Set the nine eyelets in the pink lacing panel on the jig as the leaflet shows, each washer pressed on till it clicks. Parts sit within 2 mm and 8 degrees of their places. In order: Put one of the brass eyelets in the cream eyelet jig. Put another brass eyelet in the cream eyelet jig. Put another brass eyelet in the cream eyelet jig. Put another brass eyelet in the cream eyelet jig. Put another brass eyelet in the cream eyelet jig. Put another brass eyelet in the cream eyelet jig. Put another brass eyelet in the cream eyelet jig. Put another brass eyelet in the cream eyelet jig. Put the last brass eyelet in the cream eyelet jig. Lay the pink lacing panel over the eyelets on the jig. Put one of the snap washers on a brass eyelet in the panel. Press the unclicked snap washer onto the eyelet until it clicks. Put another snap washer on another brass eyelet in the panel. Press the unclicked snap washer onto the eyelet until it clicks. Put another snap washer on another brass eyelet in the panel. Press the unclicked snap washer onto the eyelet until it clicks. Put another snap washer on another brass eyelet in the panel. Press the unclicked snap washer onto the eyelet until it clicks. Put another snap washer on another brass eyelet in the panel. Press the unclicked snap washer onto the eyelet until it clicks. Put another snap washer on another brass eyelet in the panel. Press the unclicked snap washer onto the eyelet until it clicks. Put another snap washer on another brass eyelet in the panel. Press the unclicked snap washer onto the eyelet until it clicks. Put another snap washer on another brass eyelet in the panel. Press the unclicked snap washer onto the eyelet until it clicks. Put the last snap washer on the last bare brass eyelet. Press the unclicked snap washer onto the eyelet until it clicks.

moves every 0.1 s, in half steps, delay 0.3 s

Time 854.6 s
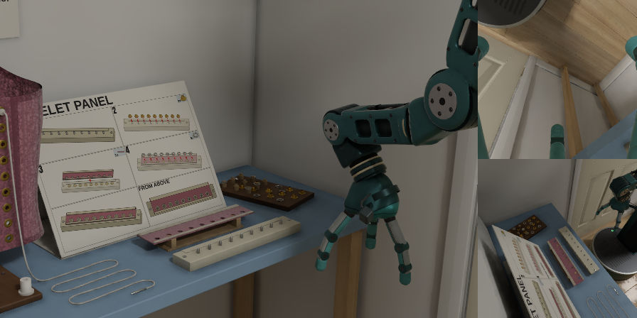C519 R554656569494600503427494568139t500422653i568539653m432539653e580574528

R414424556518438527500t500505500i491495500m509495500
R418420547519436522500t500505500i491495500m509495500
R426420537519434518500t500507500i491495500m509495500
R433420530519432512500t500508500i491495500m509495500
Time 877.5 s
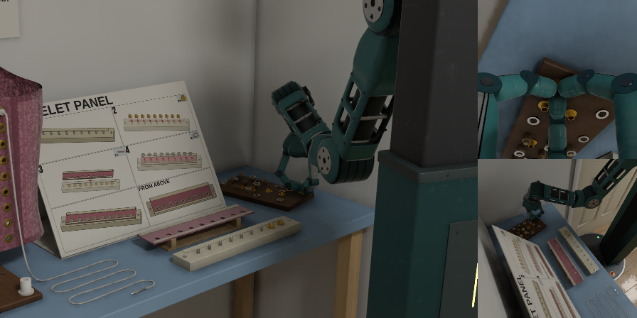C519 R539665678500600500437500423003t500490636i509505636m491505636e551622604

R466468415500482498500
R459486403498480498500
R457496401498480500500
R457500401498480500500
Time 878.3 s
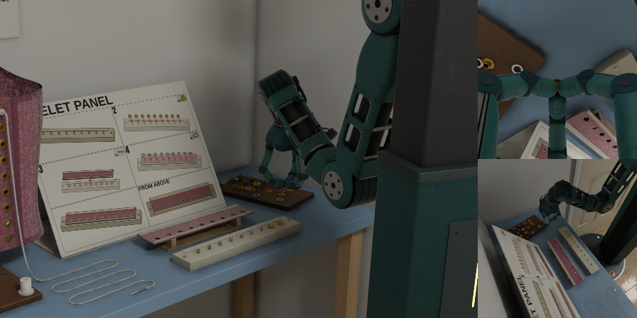C519 R526654646500600501457501410003t500490636i509505637m491505636e553629584

R458506405498482500500
R465514418498484500500
R473520436498486500500
R482524459498490500500
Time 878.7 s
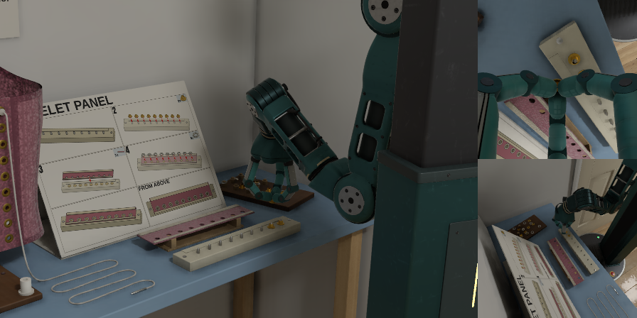C519 R517655626500600501470501405003t500490636i509505637m491505636e557630574

R490522482
R497516495
R500508500
hold
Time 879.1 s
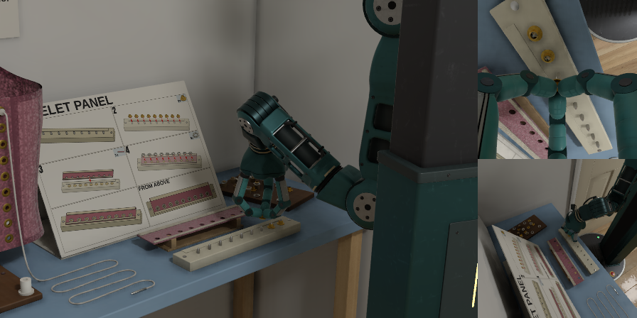C519 R513659616500600500477500403003t500490636i509505637m491505636e561631571

hold
R500508500
R498518500
R500524500
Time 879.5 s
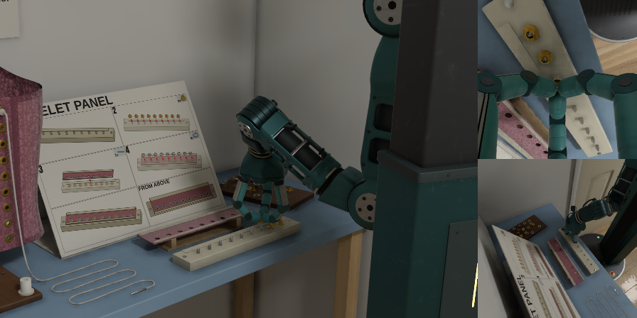C519 R513660616500600500477500403003t500490636i509505637m491505636e561631570

R500520500t500505497i494496496m506496496
R500512500t500502499i498499499m502499499
Rt500499500i501500500m499500500
Rt500498500i501501500m499501500
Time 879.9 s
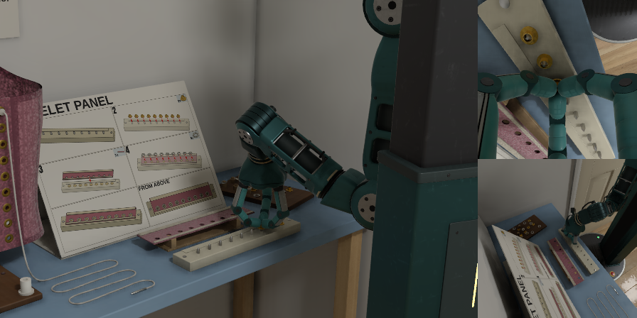C519 R513664616500600500477500403003t500490636i509505637m491505637e563631570

Rt500497500i502501500m498501500
Rt500496500i504502500m497502500
hold
hold
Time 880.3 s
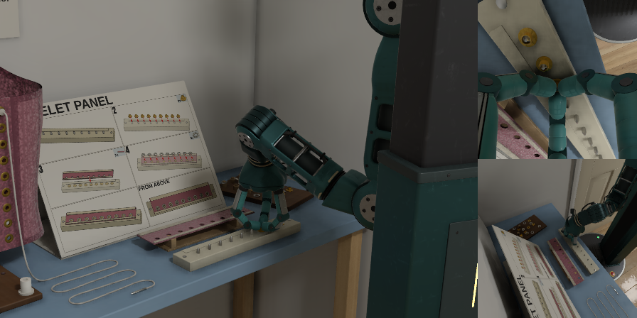C519 R513664616500600500476500403006t500488637i510506637m490506637e563631570

R500498500
R501480504
R503462512500502500500
R511454539500506500500
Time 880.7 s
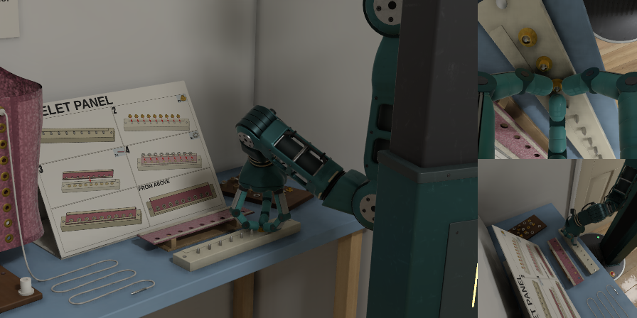C519 R513664616500600500477500403012t500485637i513507637m488507637e563631570

R520456569500510500500
R527470592500512500500
R529486602500512500500
R530498606502512500500
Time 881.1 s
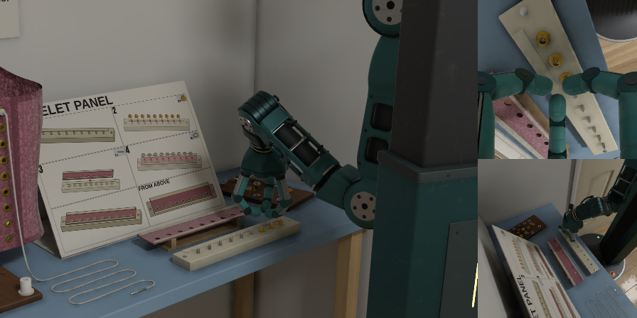C519 R515656623500600500473500404012t500485637i513507637m488507637e558630573

R532500605502512500500
R532500605502512500500
R530500606502512500500
R531500608502512500500
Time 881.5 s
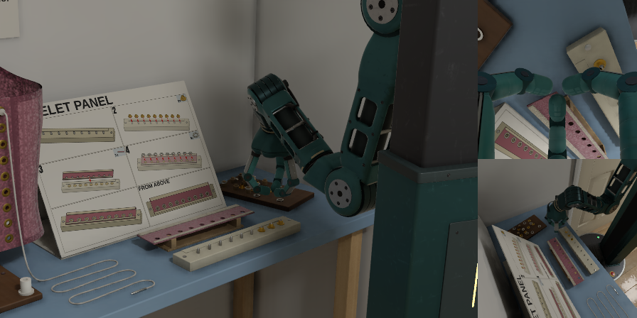C519 R521654645500600499465499406012t500485637i513507637m488507637e552629584

R530502606502510500500
R529508602502510500500
R525518593502510500500
R519530567502510500500
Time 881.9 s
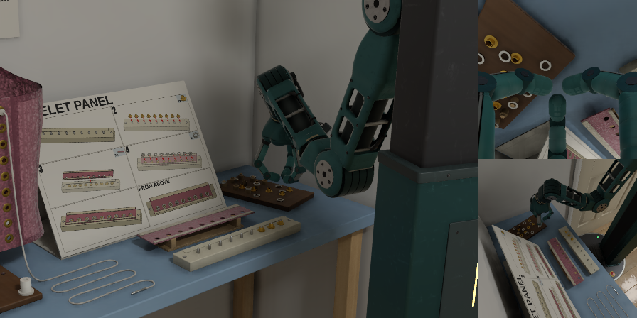C519 R528654667500600499457499410012t500485637i513507637m488507637e549624598

R512536542502508500500
R504532519
R499522506
hold
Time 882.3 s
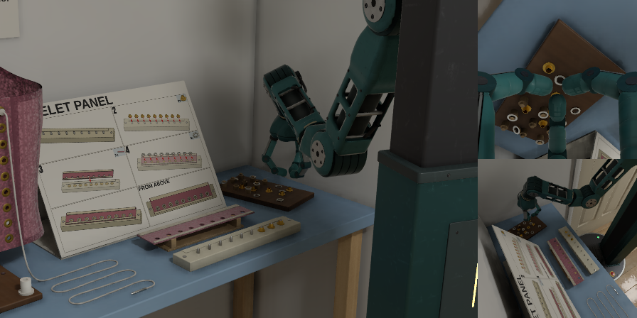C519 R532660682500600499451499413012t500485637i513507637m488507637e548620608

hold
hold
R500510498
R500520498
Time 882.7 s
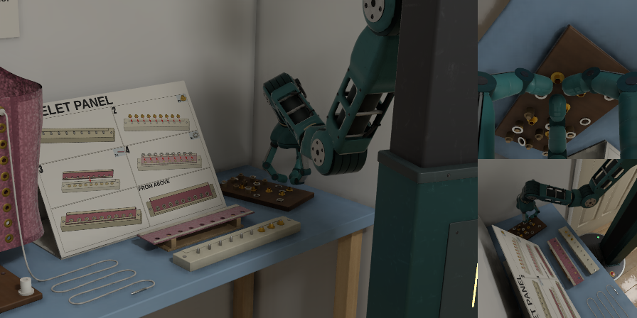C519 R532662683500600500451500413012t500485637i513507637m488507637e548620608

R500524498
R498518500
R500510500
hold
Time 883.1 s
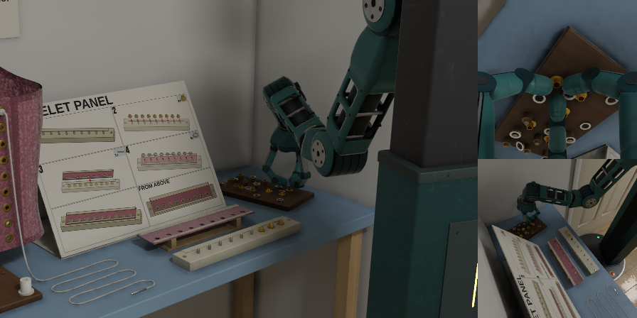C519 R532666682500600500451500413012t500485637i513507637m488507637e548620607

hold
Rt500503500i497498500m503498500
Rt500505500i495497500m505497500
Rt500505500
Rt500505500i495497500m505497500
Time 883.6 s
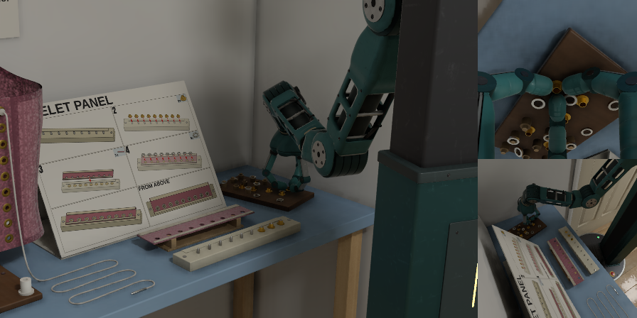C519 R532667682500600500451500413011t500486637i512507637m488507637e548620607

Rt500501499i498499498m502499498
Rt500502497i495497496m504497496
R500500500t500503497i495497495m505497495
R500484500
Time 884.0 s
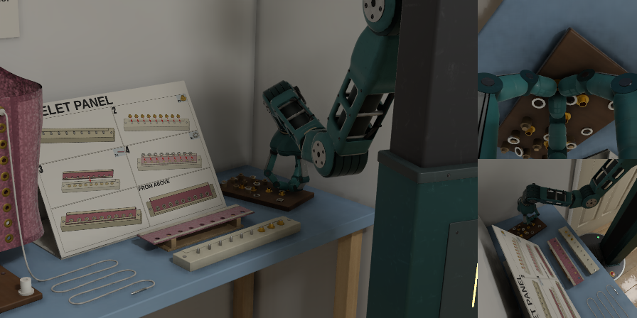C519 R532667682500600500451500413003t500490637i509505638m492505638e548620607

R497466497500496500500t500504497i494497495m506497495
R492448481500484500500i494496495
R487442462500472500500t500505496i493496494m507496494
R480454439500464500500i492495494m508495494
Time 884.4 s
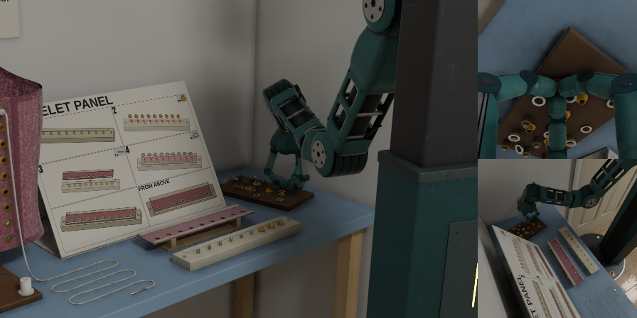C519 R532663682500600500452500412003t500490636i509505637m492505637e548620607

R474474424500462500500
R471490416498462500500
R473496416498462500500
R473500416498462500500
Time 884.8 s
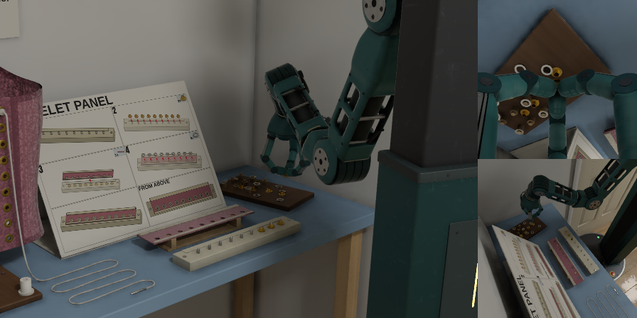C519 R528654671500600501473501404003t500490636i509505637m492505637e550624599

R470500414498462500500
R470500414498464500500
R471502416500464500500
R471502416500462500500
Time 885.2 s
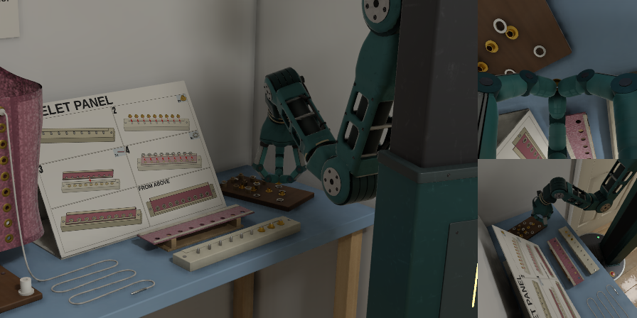C519 R522654653500600500500500400003t500490636i509505637m492505637e553628587

R471500416498462500500
R470500414498462500500
R470502414498462500500
R471504416498462500500
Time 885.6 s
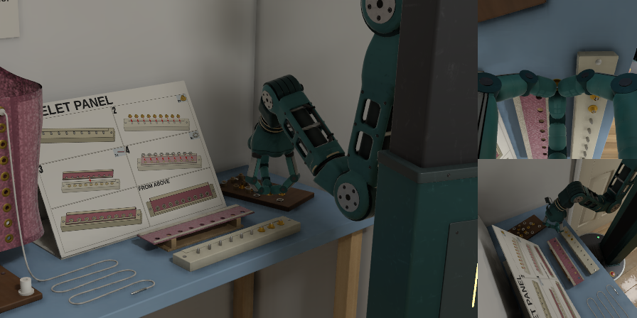C519 R516654636500600501527501404003t500490636i509505637m492505637e558630576

R473508420498464500500
R477518434498468500500
R482526449498474500500
R489526472498484500500
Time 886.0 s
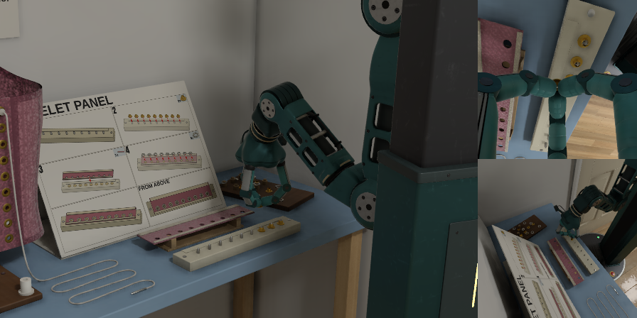C519 R511655618500600501551500414003t500490636i509505637m492505637e565631569

R495520489
R500512498498498502500
hold
R500500502
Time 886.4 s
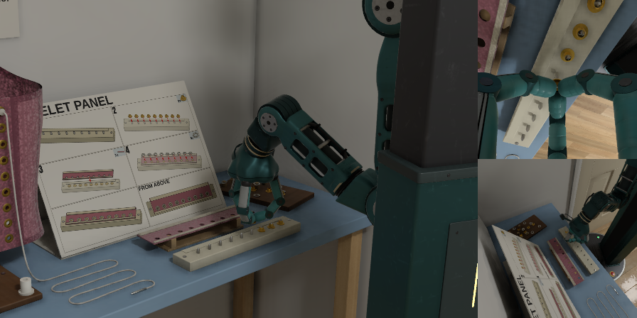C519 R508659611501600500562500422003t500490636i509505637m492505637e569631566

hold
R500502500
R500510500
R500518500
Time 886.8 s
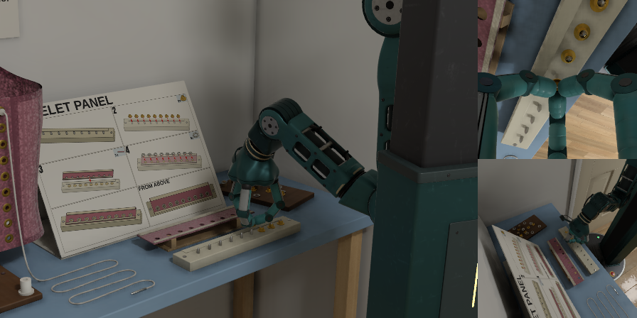C519 R508660611500600500562500422003t500490636i509505637m492505637e570631566

R500522500
R500520500t500504497i494496495m506496495
R500514500t500501499i498499498m502499498
Rt500499500i501500500m499500500
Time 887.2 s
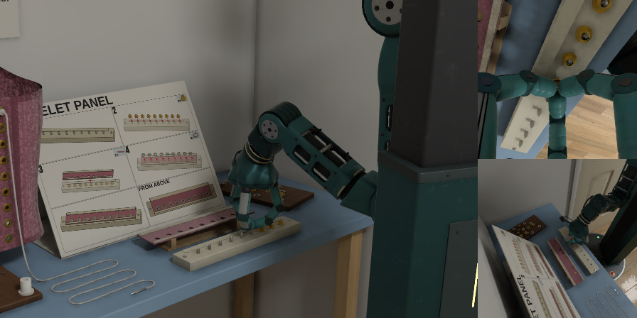C519 R508663611500600500562500422003t500490636i509505637m492505637e571630565

Rt500498500i501501500m499501500
Rt500497500i502501500m498501500
Rt500497500i503502500m497502500
Rm496502500
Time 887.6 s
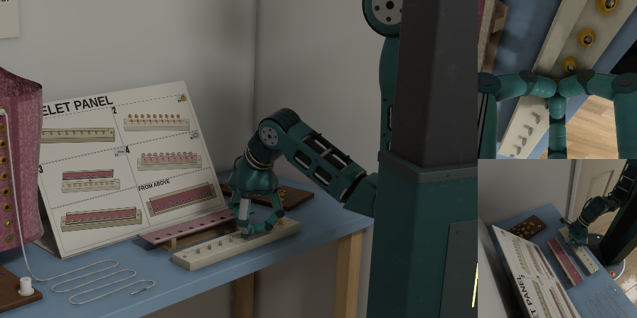C519 R508665611500600500562500422005t500489636i509505637m491505637e571630564

hold
R500496500
R501478504500506500500
R503458512500514500500
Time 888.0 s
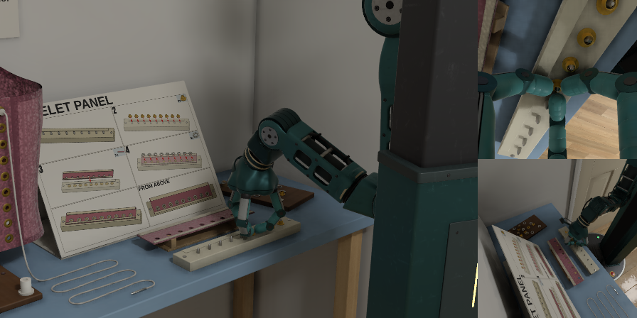C519 R508665611500600500562500422011t500486636i512507637m488507637e571630564

R507452537500526500500
R510460563500534498500
R514474581500540498500
R516486587500540498500
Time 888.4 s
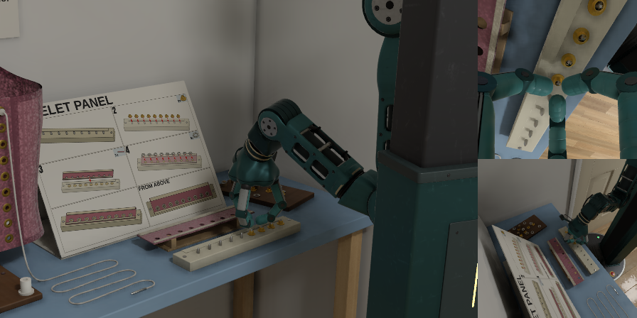C519 R509658615499600500554500416012t500486636i512507637m487507637e567631567

R517496591502540500500
R516498589502540500500
R516500589502540500500
R516500589502540500500
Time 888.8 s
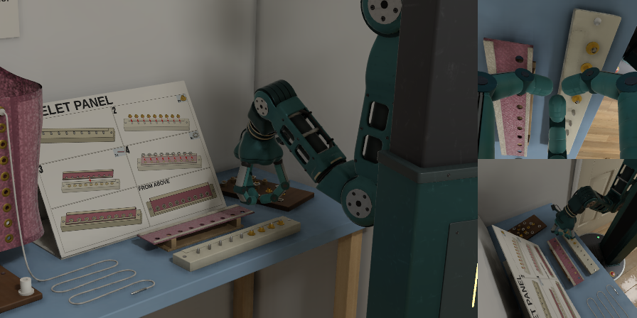C519 R512654632500600499529499404012t500486636i512507637m487507637e557630576

R517500591502540500500
R517498591502542500500
R517500591500542498500
R516502589500540498500
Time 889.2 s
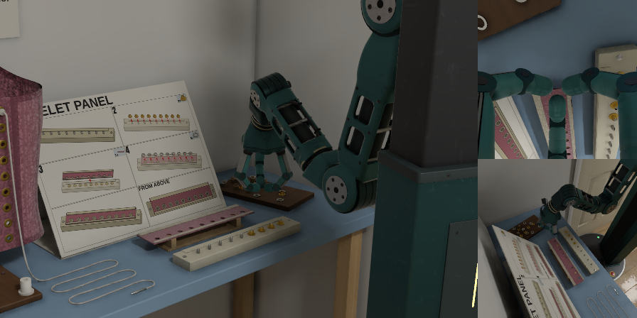C519 R515654651499600500500500400012t500486636i512507637m487507637e551628587

R516506589502540500500
R515514585502540500500
R513526567502536500500
R509534547502528500500
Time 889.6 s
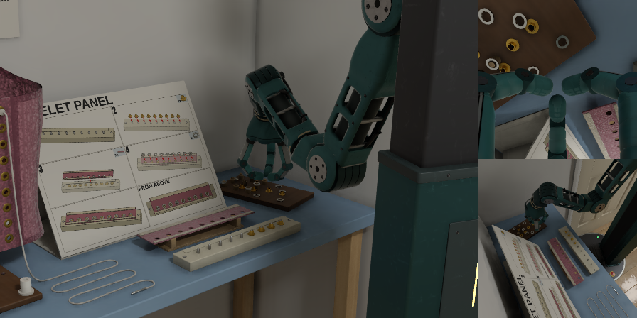C519 R518655669500600499471499404012t500486636i512507637m487507637e545622601

R505532523502518500500
R502522510
R500512500
hold
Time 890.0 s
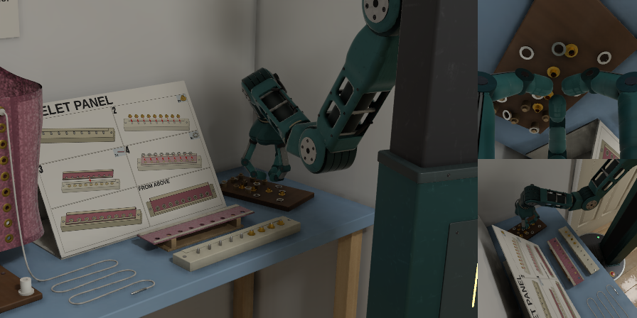C519 R520661680500600499452499412012t500486636i512507637m487507637e543618608

hold
hold
R500510500
R500520500
R502522500
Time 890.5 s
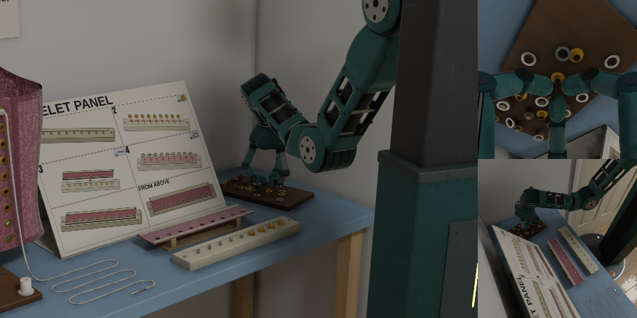C519 R520662680500600500451500413012t500486636i512507637m487507637e543618608

R502516500
R500510500
R500504500
hold
